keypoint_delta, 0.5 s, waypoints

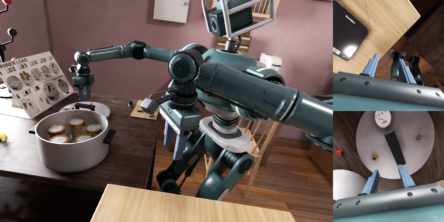R -383 460 996, 1 100 0, 28 0 96, 48. L 53 302 410, 0 100 0, -41 0 91, 48. Base. Camera 588, 5 44 90, 99 -12 0

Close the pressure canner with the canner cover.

R482514539513499497484500502 L500501500 B500500500
